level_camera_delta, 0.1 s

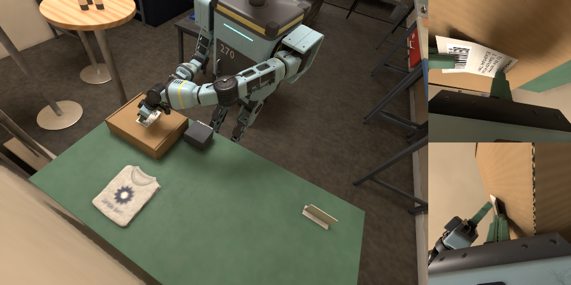R -234 796 763, -48 34 -81, 17 94 29, 0. L -289 792 688, -49 87 0, -23 -13 -96, 0. Base. Camera 900, 8 81 58, 99 -10 0

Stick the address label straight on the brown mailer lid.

R500500500500500500499 L499502499500500500501 B500500500
